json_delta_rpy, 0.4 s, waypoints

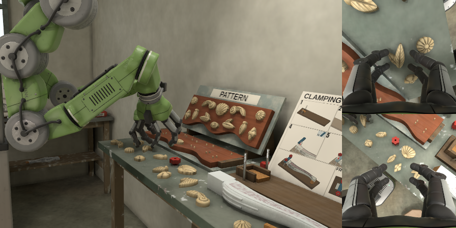R 337 -176 140, 43 36 -83, 65 -76 0, 50, tips 18 -33 147, 18 32 147, -18 32 147, -18 -32 147. L 441 150 28, 0 0 -100, -83 55 0, 43, tips 18 30 146, 18 -29 147, -18 -30 147, -18 30 147. Base. Camera -114 -1001 371, 49 85 -17, 87 -50 2

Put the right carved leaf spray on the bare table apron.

{"right": {"position": {"x": -0.7, "y": 0.0, "z": 0.1}, "thumb": {"thumb_x": 0.0, "thumb_y": 0.5, "thumb_z": 0.6}, "index": {"index_x": 0.0, "index_y": 0.0, "index_z": 0.2}, "middle": {"middle_x": 0.0, "middle_y": 0.0, "middle_z": 0.2}, "ring": {"ring_x": 0.0, "ring_y": 0.0, "ring_z": 0.2}}, "left": {"position": {"x": 0.6, "y": -0.3, "z": -9.8}, "rotation": {"roll": 0.0, "pitch": -0.1, "yaw": 0.4}, "thumb": {"thumb_x": 0.0, "thumb_y": -0.6, "thumb_z": 0.2}, "index": {"index_x": 0.0, "index_y": -0.2, "index_z": 0.0}, "middle": {"middle_x": 0.0, "middle_y": -0.2, "middle_z": 0.0}, "ring": {"ring_x": 0.0, "ring_y": 0.2, "ring_z": 0.0}}, "base": {"forward": 0.3, "left": 0.3, "turn_left": 0.0}}
